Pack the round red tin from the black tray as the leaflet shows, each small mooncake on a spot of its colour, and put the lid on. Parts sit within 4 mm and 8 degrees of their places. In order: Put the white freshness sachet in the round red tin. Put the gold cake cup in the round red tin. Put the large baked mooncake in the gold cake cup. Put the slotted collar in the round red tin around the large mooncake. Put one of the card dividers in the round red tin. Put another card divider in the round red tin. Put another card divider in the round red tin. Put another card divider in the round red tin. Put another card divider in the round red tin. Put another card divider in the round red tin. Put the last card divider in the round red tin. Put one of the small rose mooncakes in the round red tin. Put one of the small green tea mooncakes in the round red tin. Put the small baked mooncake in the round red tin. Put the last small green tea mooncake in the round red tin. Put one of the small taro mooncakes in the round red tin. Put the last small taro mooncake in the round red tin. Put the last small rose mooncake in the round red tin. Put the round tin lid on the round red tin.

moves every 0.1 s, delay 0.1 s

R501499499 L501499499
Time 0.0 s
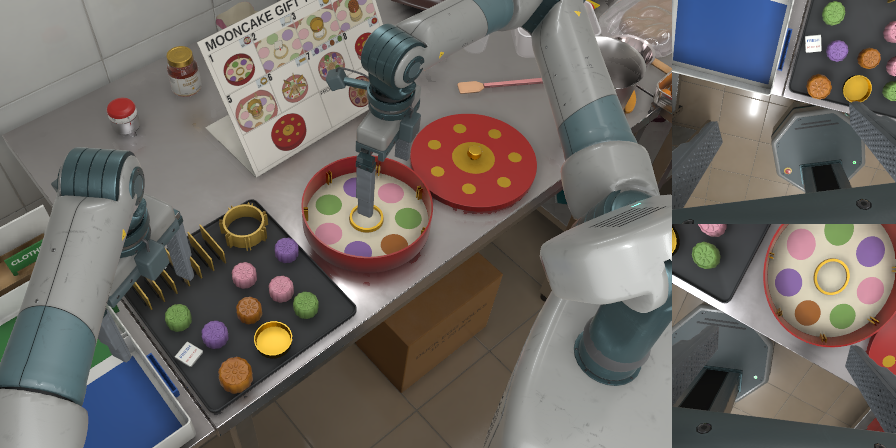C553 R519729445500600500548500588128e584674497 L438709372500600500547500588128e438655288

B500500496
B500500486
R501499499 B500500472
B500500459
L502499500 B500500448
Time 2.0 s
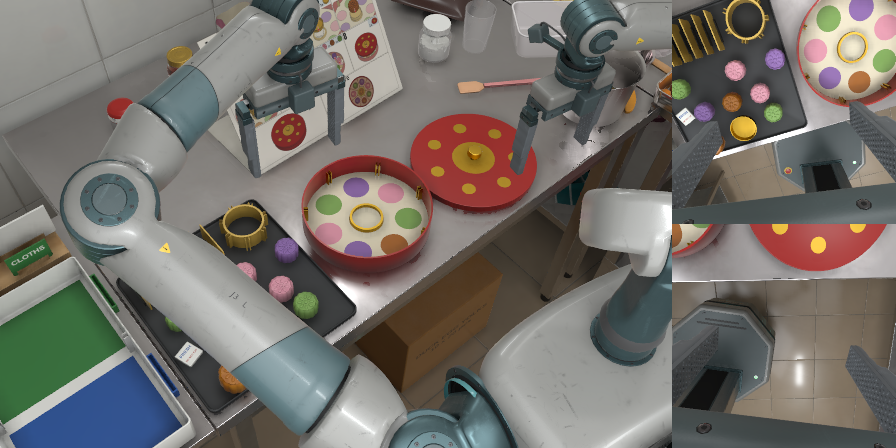C553 R590729461500600499587500549128e673674470 L483709443500600500587500549123e438655372

L494499492500483500500
L490499489500479500481
L485499485500476500500
L482499482500475500480
L479499479500474500500
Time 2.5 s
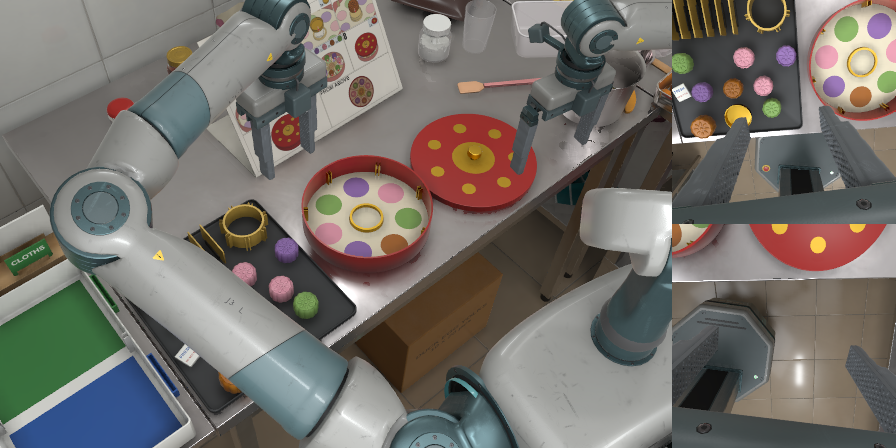C553 R590729461500600499587500549128e673674470 L479709440500600500572500570055e436655369

L476499476500474500500e487497473
L474499475500474500500
L473499474500475500500
L473499473500475500500
L473500473500475500500
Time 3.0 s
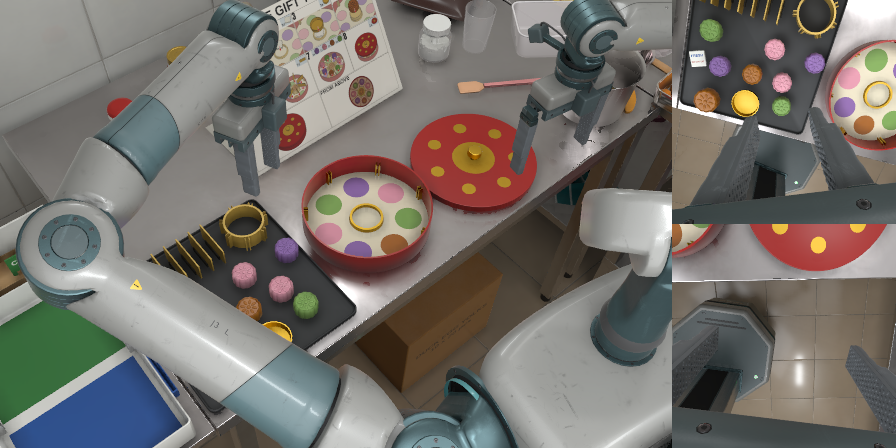C553 R590729461500600499587500549128e673674470 L469709431500600500542500591050e430654357

L474500473500474500500
L474501474500474500500
L474505474500474500500
L473510474500475500500e489507470
L473518474500475500500e489510470
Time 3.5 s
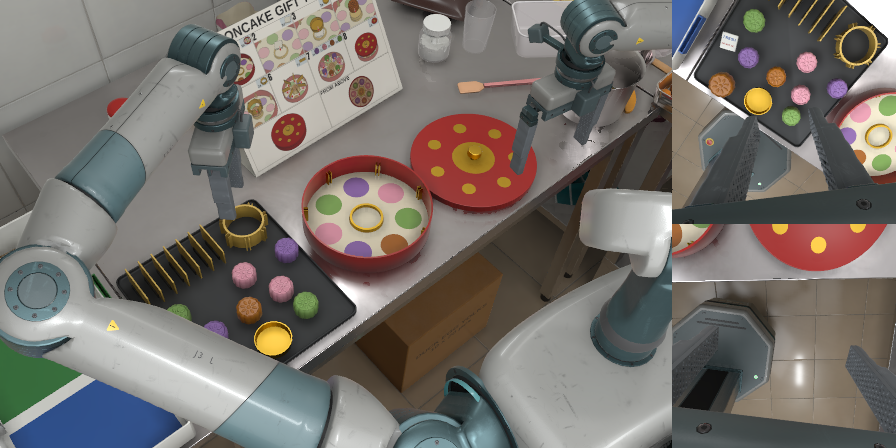C553 R590729461500600499587500549128e673674470 L458710420500600500507500600050e425656344

L473526473500475500500
L474536474500474500500
L474544474500474500500
L474551474500474500500
L475556475500474500500e489528472
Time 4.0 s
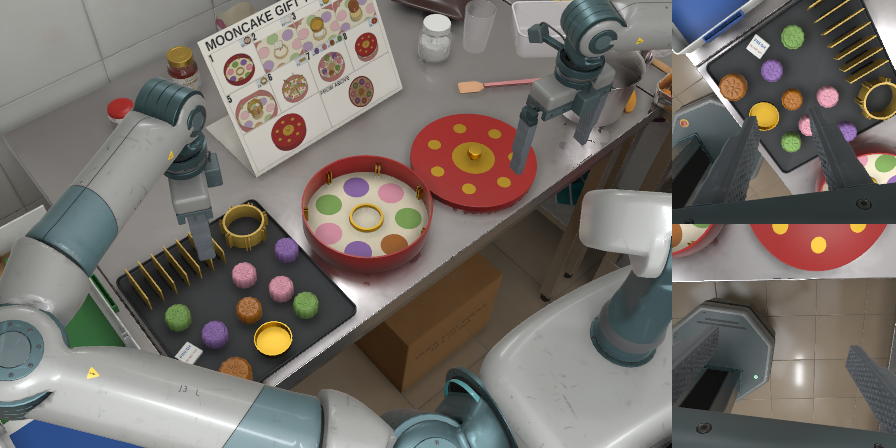C553 R590729461500600499587500549128e673675470 L447723410500600500471500596050e420662331

L477558476500475500500
L479559478500475500500
L482560481500475500500
L485560484500474500500
L488560486500474500500e496524490
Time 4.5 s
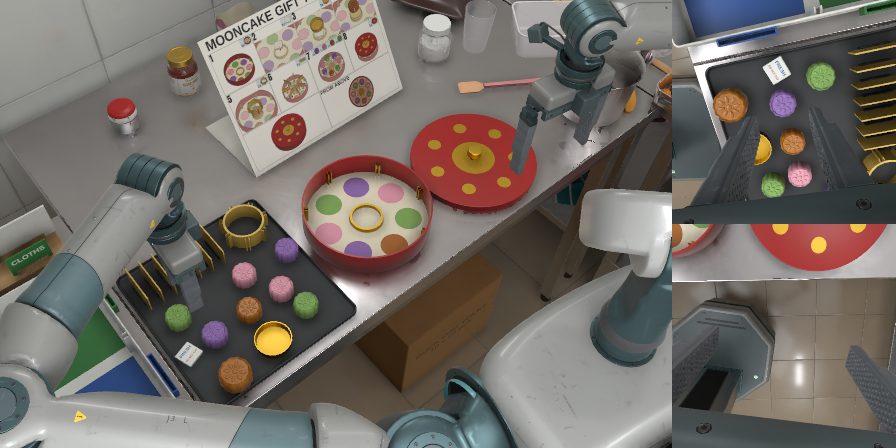C553 R590729461500600499587500549128e673674470 L438747402501600500439500579050e416674320

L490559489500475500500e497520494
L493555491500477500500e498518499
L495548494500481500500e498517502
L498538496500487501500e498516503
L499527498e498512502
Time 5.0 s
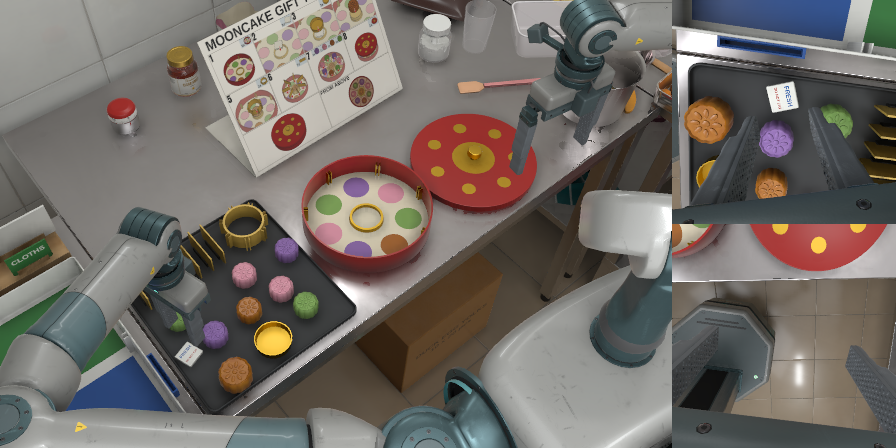C553 R590729461500600499587500549128e673675470 L435770398501600500417501556050e414683318

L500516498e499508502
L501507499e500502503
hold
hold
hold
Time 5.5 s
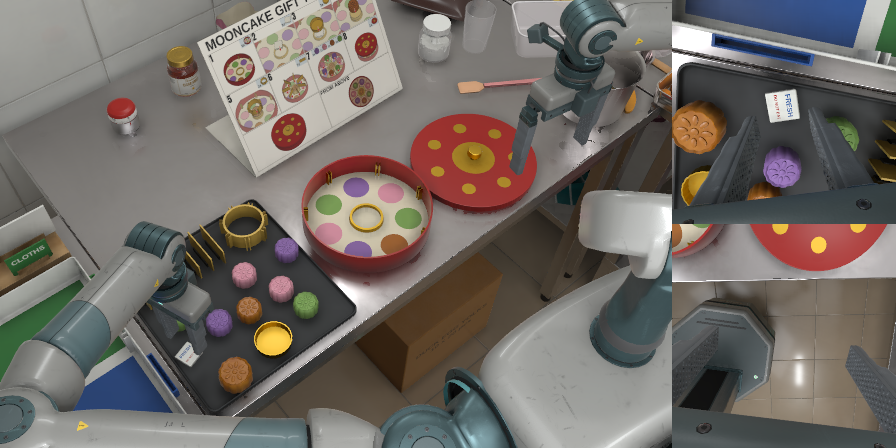C553 R590729461500600499587500549128e673675470 L434776398500600500415500553050e414686318

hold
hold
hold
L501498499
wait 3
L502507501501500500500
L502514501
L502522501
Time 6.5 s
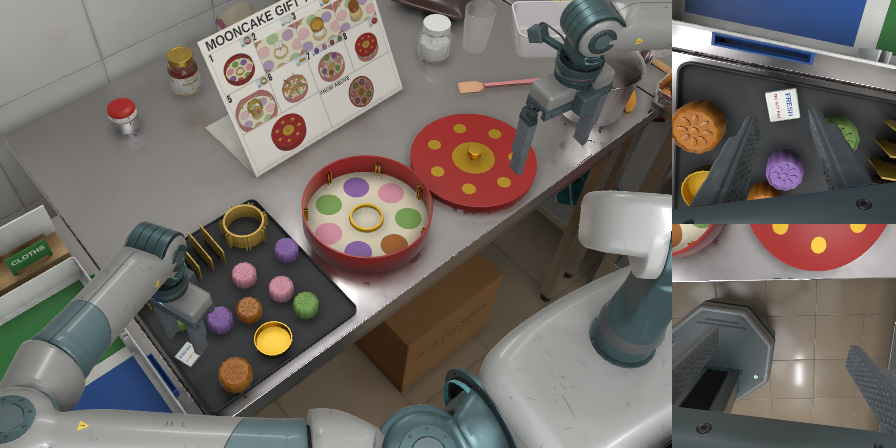C553 R590729461500600500587500549128e673675470 L435777398500600500415500553050e414686318

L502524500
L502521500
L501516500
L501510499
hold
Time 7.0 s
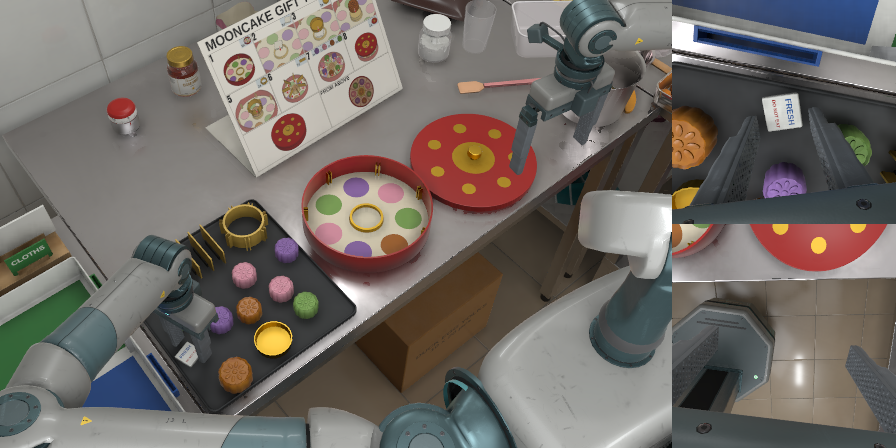C553 R590729461500600499587500549128e673675470 L435785398500600500415500553050e414689320

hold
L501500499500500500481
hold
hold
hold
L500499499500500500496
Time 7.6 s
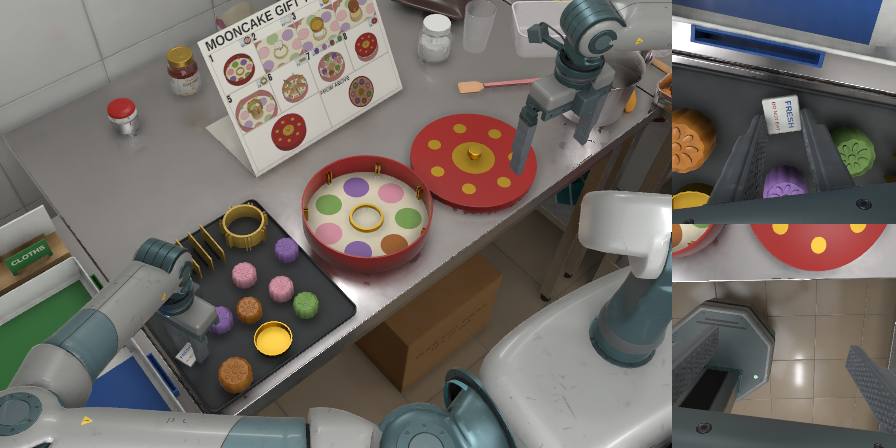C553 R590729461500600499587500549128e673675470 L435786398500600500415500553033e414690321

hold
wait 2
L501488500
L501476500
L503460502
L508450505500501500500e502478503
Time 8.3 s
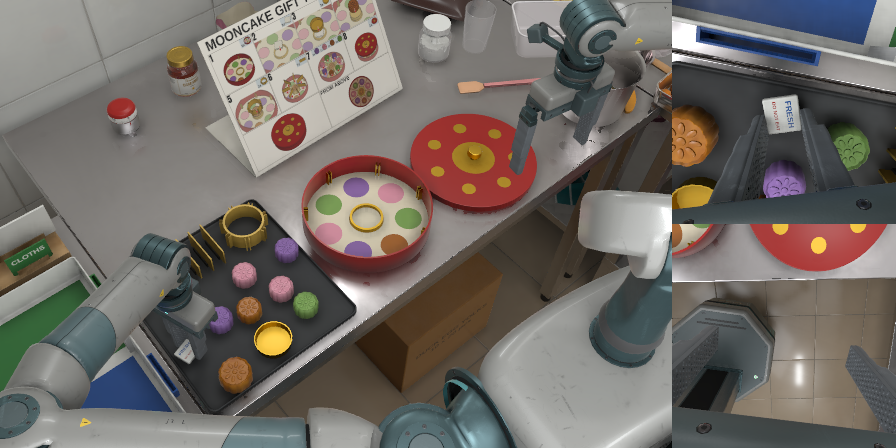C553 R590729461500600499587500549128e673675470 L435782398500600500415500553033e414689320

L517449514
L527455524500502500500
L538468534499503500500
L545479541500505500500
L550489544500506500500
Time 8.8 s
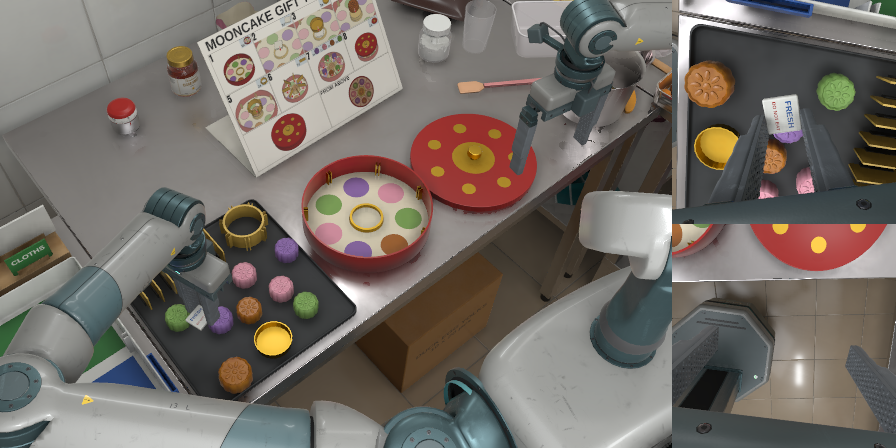C553 R590729461500600500587500549128e673675470 L444765407500600500416500555033e415681326

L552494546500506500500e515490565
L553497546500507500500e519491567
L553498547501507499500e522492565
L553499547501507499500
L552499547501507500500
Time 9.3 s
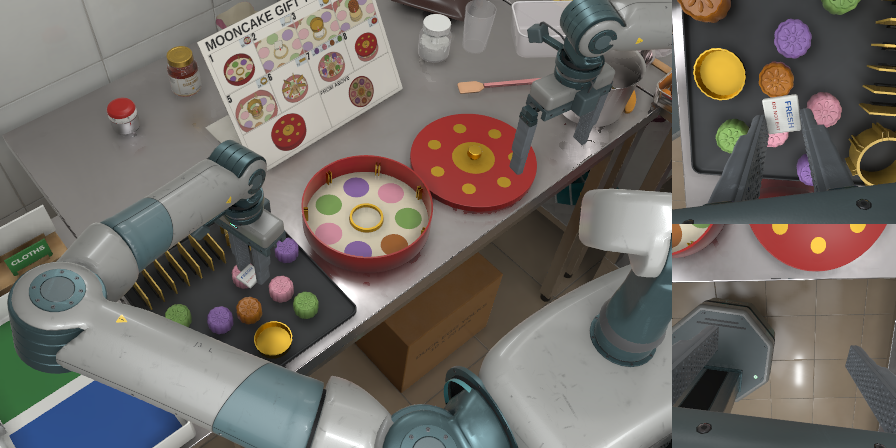C553 R590729461500600500587500549128e673674470 L465763426500600500422500562033e421676352

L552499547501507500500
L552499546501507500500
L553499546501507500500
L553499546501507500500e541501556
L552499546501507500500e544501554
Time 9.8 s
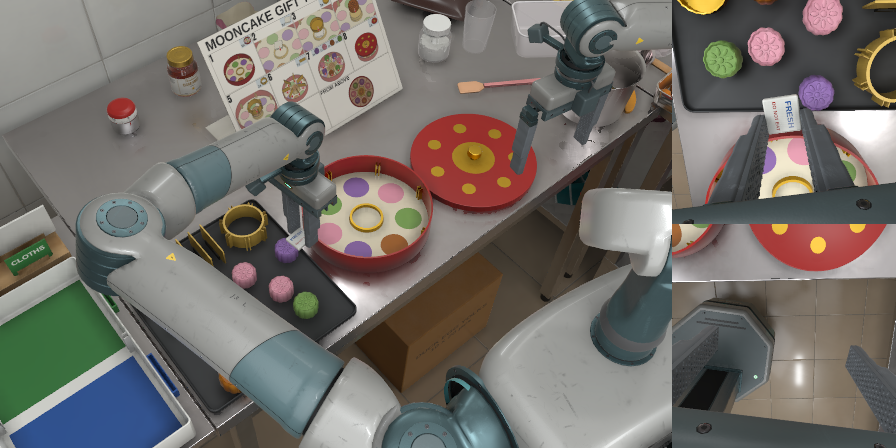C553 R590729461500600499587500549128e673674470 L486763445500600500428500570033e434676377

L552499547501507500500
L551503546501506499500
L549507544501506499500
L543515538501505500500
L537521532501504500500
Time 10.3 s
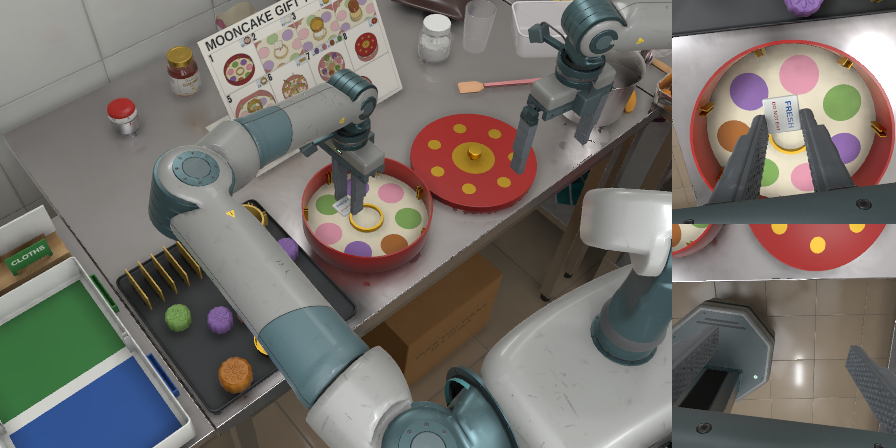C553 R590729461500600499587500549128e673674470 L506764464500600499435501576033e452678398

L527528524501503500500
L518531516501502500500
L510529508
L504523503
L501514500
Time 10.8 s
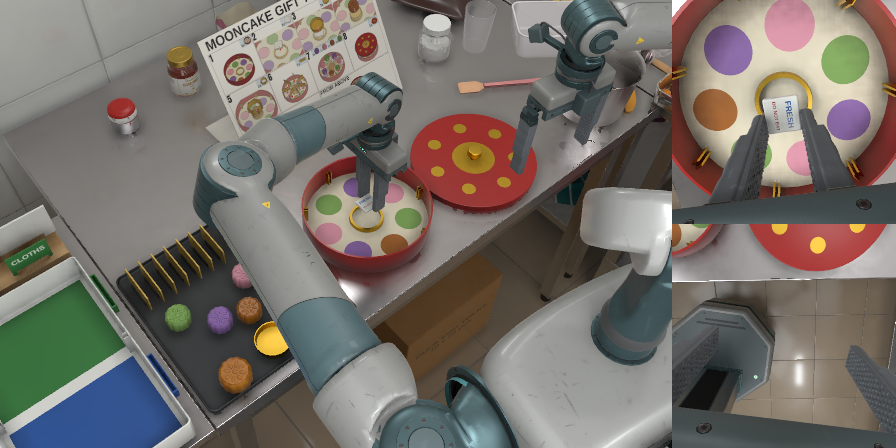C553 R590729461500600499587500549128e673674470 L516775473500600500438500578033e464686408

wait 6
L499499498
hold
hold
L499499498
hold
